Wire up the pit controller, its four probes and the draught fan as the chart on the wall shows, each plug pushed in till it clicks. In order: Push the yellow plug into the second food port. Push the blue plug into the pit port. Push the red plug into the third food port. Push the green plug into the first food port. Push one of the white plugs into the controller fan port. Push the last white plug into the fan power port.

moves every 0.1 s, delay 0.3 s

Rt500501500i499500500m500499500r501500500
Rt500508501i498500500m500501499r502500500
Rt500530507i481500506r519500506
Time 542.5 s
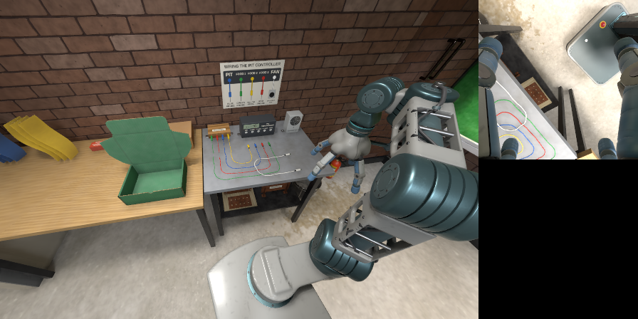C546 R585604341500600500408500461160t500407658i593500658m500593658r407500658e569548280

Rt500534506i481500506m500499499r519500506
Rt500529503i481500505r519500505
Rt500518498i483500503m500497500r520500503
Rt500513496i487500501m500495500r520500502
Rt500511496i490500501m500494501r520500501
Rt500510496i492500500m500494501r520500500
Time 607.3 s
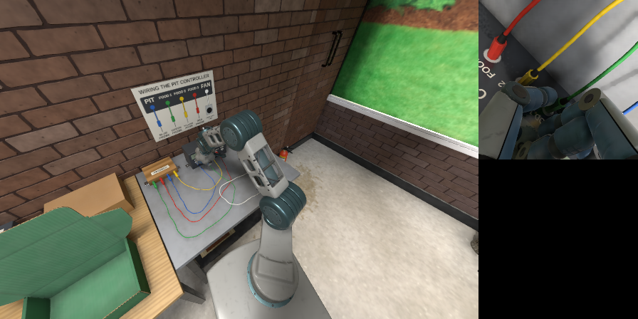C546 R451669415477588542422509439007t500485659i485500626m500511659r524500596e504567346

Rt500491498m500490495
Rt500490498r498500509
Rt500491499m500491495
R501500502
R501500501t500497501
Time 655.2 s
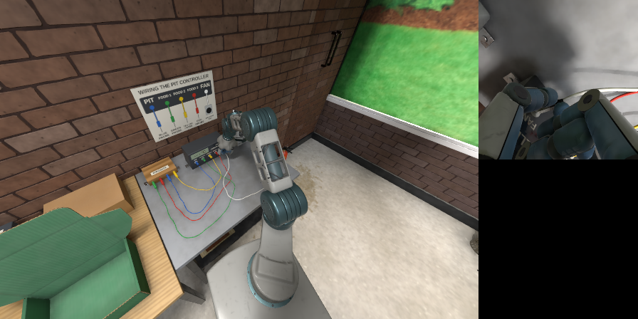C546 R480669432481594526435508425000t500486658i484500625m500505652r523500595e518570359

hold
R500499500502499502500
R500498500506499505500
R500498501508500506500
R499498502505500504500
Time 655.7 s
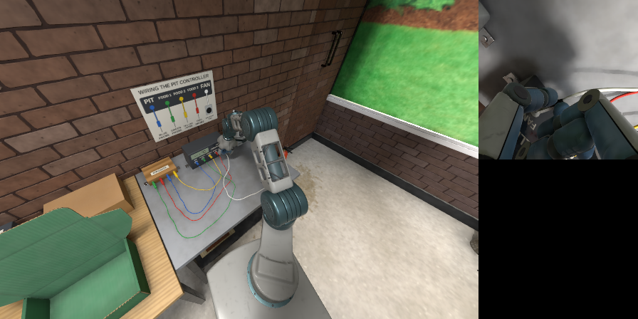C546 R480669432481595526435508425000t500486658i484500625m500505652r523500595e518570359

R497499504502500502500
R497499505
R496498505
R495498506
R494499507
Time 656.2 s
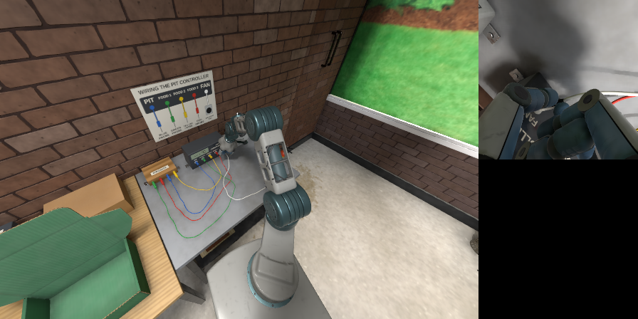C546 R480668432475591533435509425000t500487658i484500625m500506652r523500595e521568357

R494499507
R493499507
R493499508t500497500
R494500507t500496500
R493499508t500496500
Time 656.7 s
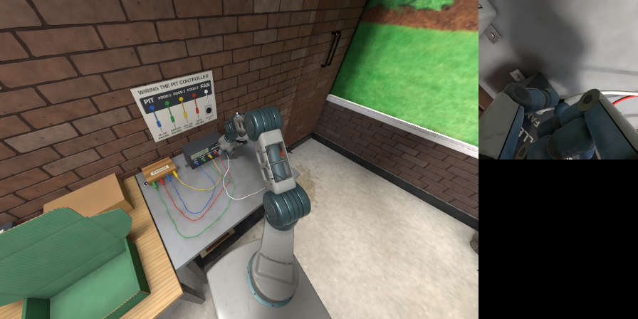C546 R479668433475591533434509425000t500488657i484500625m500506653r523500595e521569358

R495501508t500503498
R498502505t500509496r500500504
R497502506t500512497r500500507
R497501506t500514497
R497501506t500511497r499500508
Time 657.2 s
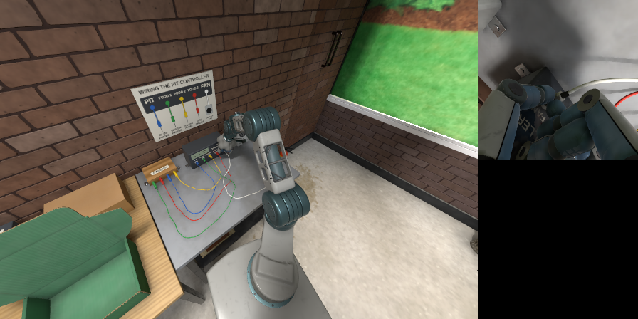C546 R477668435474590534435510425000t500482658i484500624m500494645r523500595e520569358

Rt500507497r498500510
R499501501500500500500t500502498r497500511
Rt500501498r496500512
Rt500501499r496500512
hold
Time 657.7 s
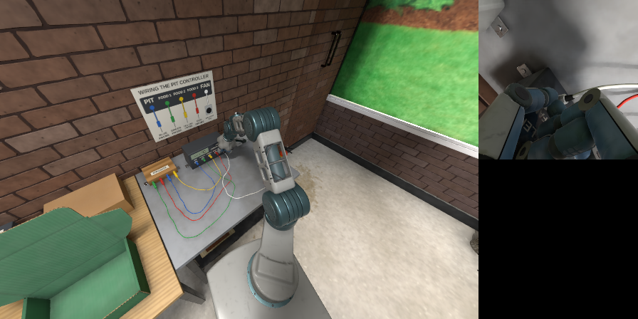C546 R477668436474590535435510425000t500486659i484500625m500496646r524500595e520570359

Rt500502499
Rt500500499m500495496
Rt500491498m500503503r497500511
hold
Rt500490498
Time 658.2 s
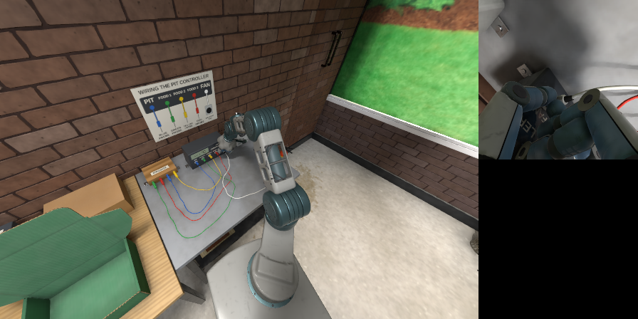C546 R478668435473589536435511425000t500484659i484500625m500495645r523500596e520569358

Rt500486500m500503502
Rt500486501m500504503
Rm500505504
Rm500505504r497500510
Rm500505504
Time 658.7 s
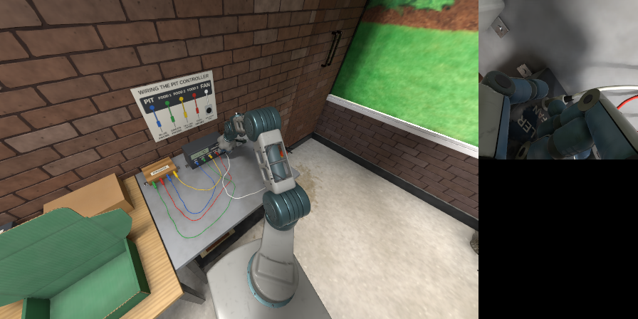C546 R478668435473589536435511425013t500465657i484500625m500497647r523500596e520569358

Rm500505504r498500510
Rr498500509
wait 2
R497500498r499500508
R496500494499501500500
R495502492499505501500
R496505492500509502500m500504502r500500506
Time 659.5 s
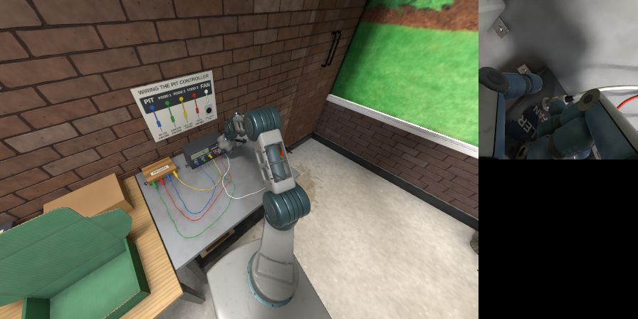C546 R478668435473589536435511425018t500461657i484500626m500498649r523500596e520569358

R497507493501512503500r501500503
R498505495502512503500m500499498r501500502
R501503498501508502500m500497498
R503501501m500497498
hold
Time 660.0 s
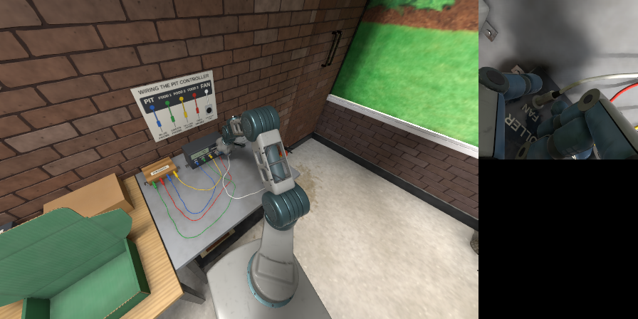C546 R476669432475588540425509434022t500461657i484500626m500502651r523500596e519567355

hold
Rm500497499
Rm500496498
Rm500496498
Rm500496497
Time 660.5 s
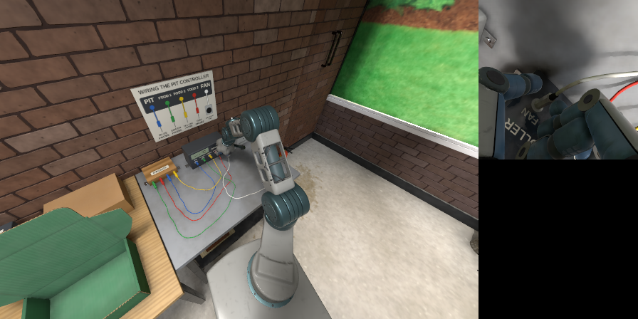C546 R477669432476588542422508438019t500461657i484500626m500499649r523500596e518567355

Rm500497498
R501500501t500508503m500500499
Rm500492493
Rt500508503m500490491
Rt500512500m500490492
R500500500t500514498
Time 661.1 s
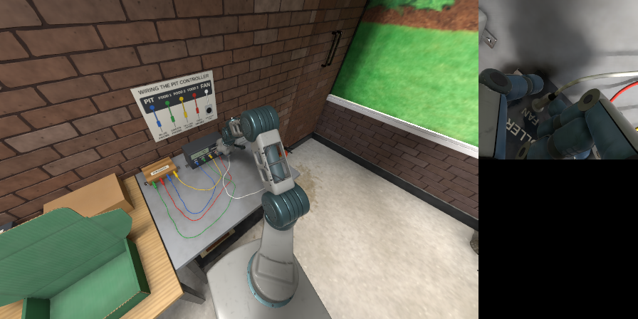C546 R477669432476588542422508438013t500465659i484500625m500497648r523500596e518567355

Rt500516497
Rt500517496
Rt500519494
Rt500523490
Rt500525488
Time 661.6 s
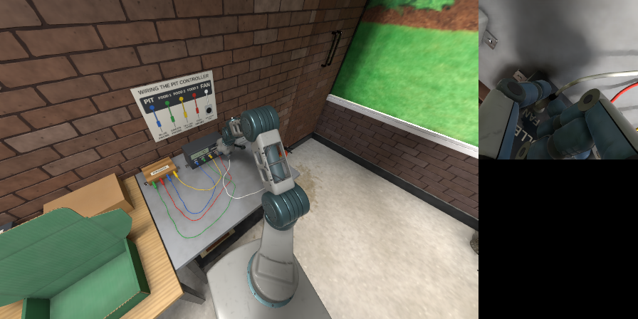C546 R477669432476588542422508438002t500475662i484500625m500496647r523500596e518567355

Rt500525487
Rt500525487
hold
hold
hold
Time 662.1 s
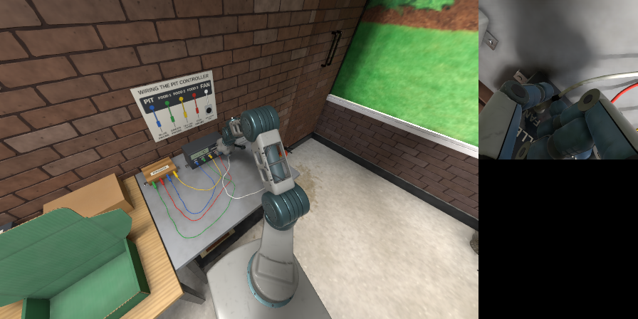C546 R477669432476588542422508438002t500479661i484500625m500500649r523500596e518567355

R499499501
R500497502
R499496503
R498498503
R497499504
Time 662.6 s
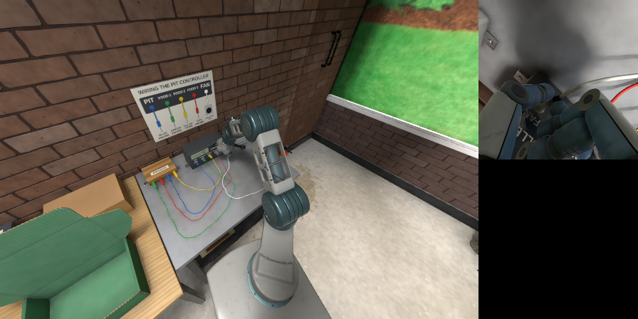C546 R477669433476588542422508438002t500480661i484500625m500501649r523500596e518567355

R496499505
R495499506
R494499506
R493499507
R493499508t500514494
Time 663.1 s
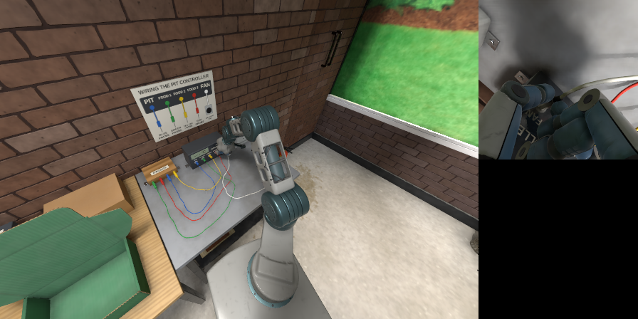C546 R477669433477588541422508438001t500481661i484500625m500501649r523500596e518567355

R492499509t500520490
R499500500501500500500t500524488
Rt500525487
hold
hold
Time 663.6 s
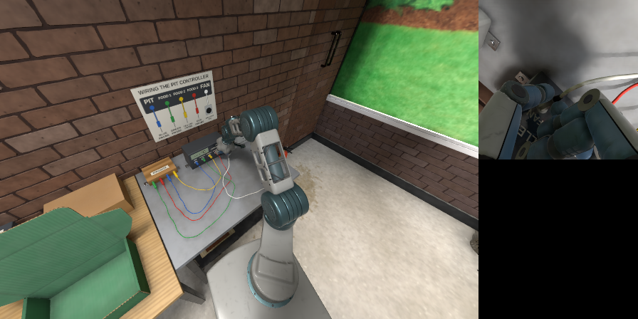C546 R477669434477588541421508439002t500480661i484500625m500501649r523500596e517568356

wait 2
R497499500501499501500t500491498m500508505
Rm500510506
Rt500491498m500512507
Rt500491497m500508505
Rt500488499m500501502
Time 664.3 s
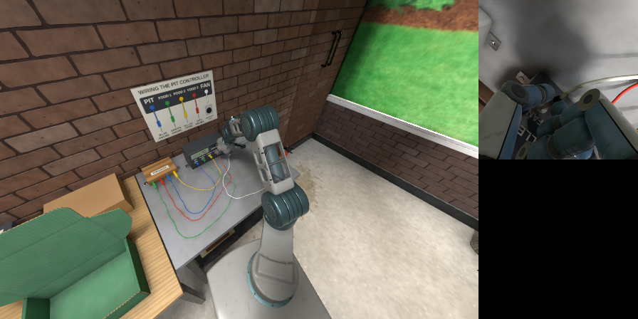C546 R478669433477588542421509439003t500480660i484500625m500501649r523500596e518567355

Rt500489500m500498501
Rt500494501
hold
hold
R503492496t500501500
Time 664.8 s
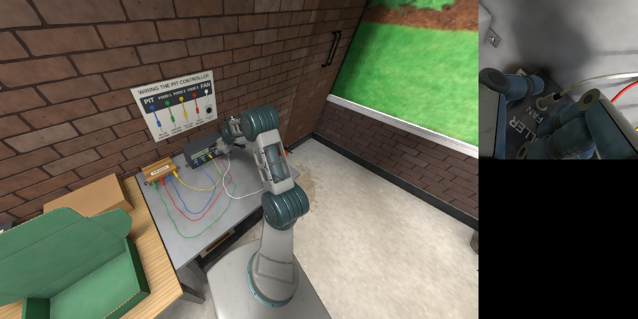C546 R477668433476587542422509438030t500462657i484500625m500511657r523500596e518567355

R508484489499501500500
R517481480497505499500
R526482474495509498500m500500501
R531487469492515496500
R535491467490521494500
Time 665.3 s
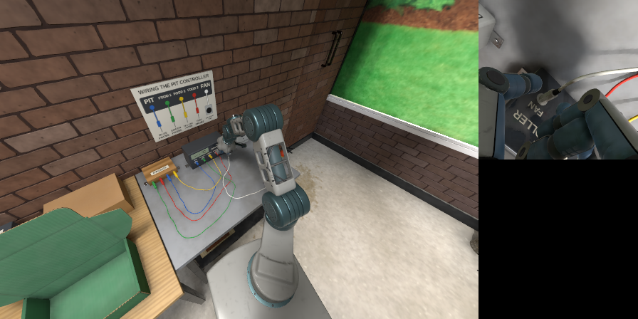C546 R481663429478588542420508441030t500461658i484500625m500510657r523500596e521562350

R534494468489524493500
R533495470489526492500
R532496472490527491500
R530496473492527490500
R529497474493526489500
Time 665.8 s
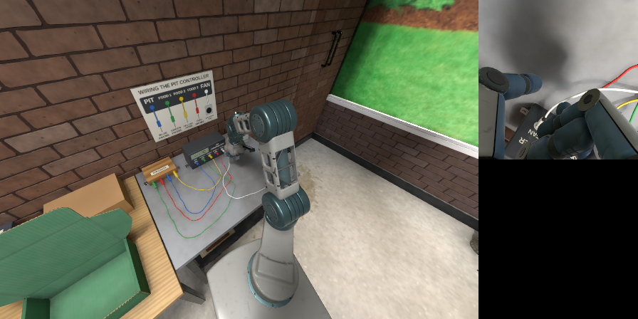C546 R497659414497594533406508467030t500461658i484500625m500510658r523500596e524556341

R529498474495526488500
R529500474496527487500
R529501474497527487500
R530504473498526486500
R531507472500525485500
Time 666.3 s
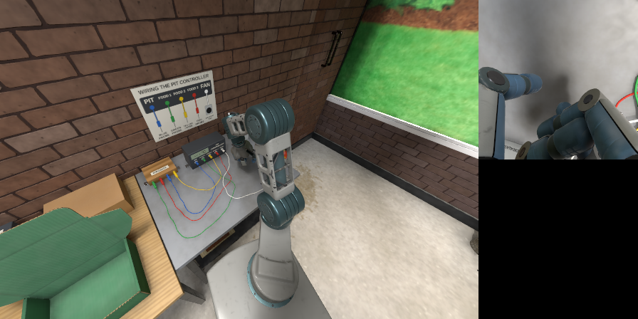C546 R513657399526595516404524512030t500461658i484500625m500510658r523500596e521553336

R532514472501525485500
R531521473502523485500
R525528478502519487500
R516531485502514490500
R509528492501508494500
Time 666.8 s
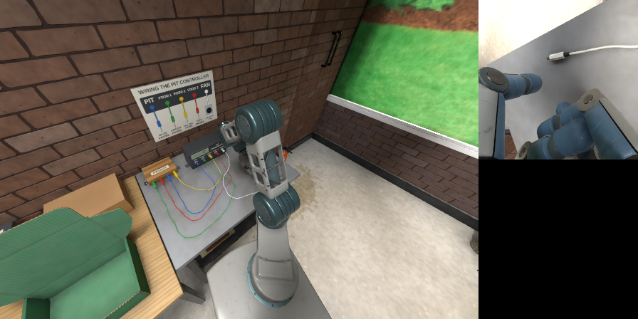C546 R530661385551586498427545552030t500461658i484500625m500510658r523500596e515555340

R504521496500503497500
R501511499
hold
hold
hold
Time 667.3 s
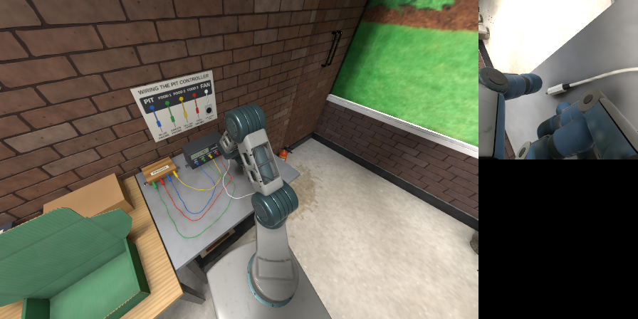C546 R537674379561579489444552564030t500461658i484500625m500510658r523500596e507564350

Rm500491495
hold
Rm500492495
Rm500495496
Rm500497497
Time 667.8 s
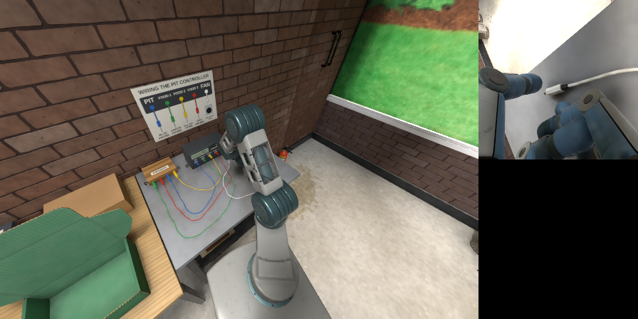C546 R537674379561579490443552564026t500461658i484500625m500506656r523500596e507564350

Rm500497497
Rm500497497
Rm500497496
Rm500497496
Rm500497496
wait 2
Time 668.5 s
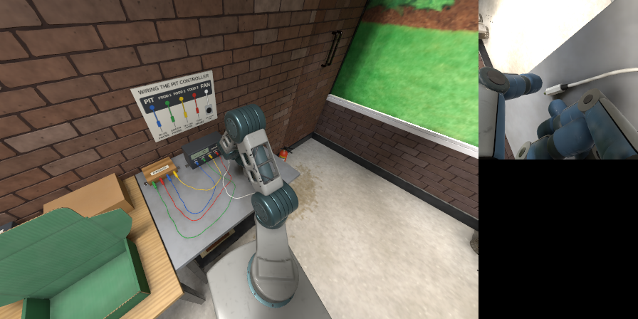C546 R537674379561579490443552564017t500461658i484500625m500497648r523500596e507564350

R501505500500506500500
R502509501500512500500
R502512502500514500500
R502512502501512500500
R501511500501507500500
R501509500500503500500
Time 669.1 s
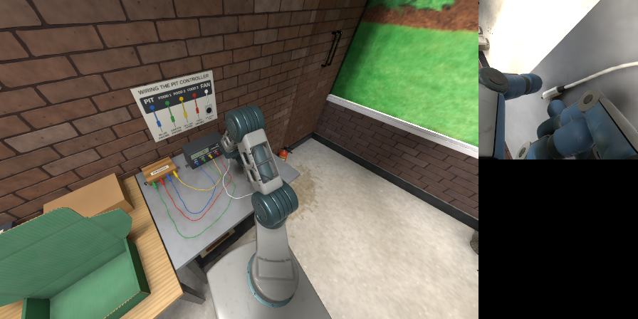C546 R537677379559579483451552570016t500461658i484500625m500496646r523500596e507566353

R501507500
R500505500
R500503500
Rm500498499
Rm500497498
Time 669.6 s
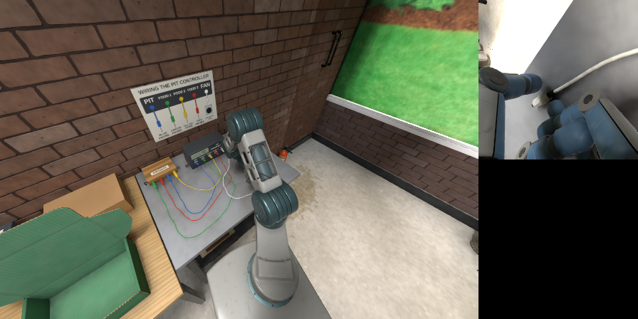C546 R538682379558579478458552574016t500461658i484500625m500496646r523500596e507571358

hold
Rm500497498
Rt500508503m500500501
Rm500490490
Rt500510502m500489490
Rt500514499
R500500500t500516497m500490491
Rt500517496
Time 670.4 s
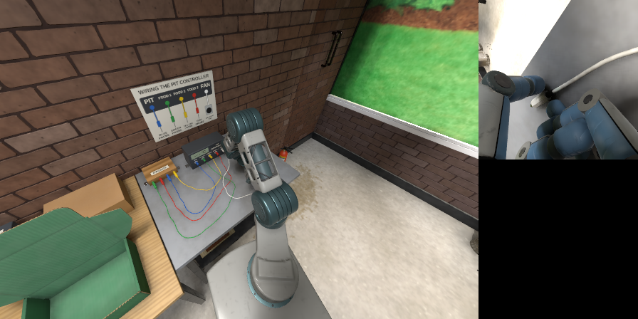C546 R538682379558579478458552575009t500467660i484500624m500495645r523500595e507571359

Rt500519494
Rt500522492
Rt500525488
Rt500525488
Rt500525488
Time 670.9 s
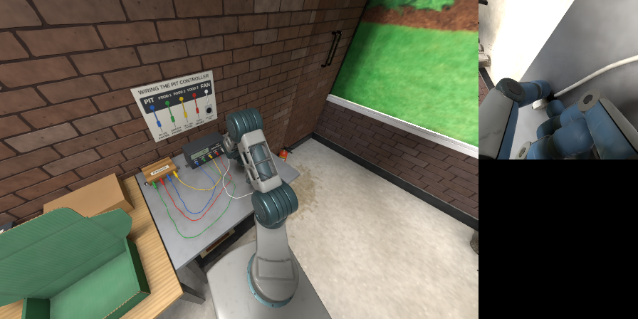C546 R538682379558578477458552574002t500474662i484500624m500495645r523500595e507571359

Rt500525488
hold
R499502502
R499499502
R499495502501499501500
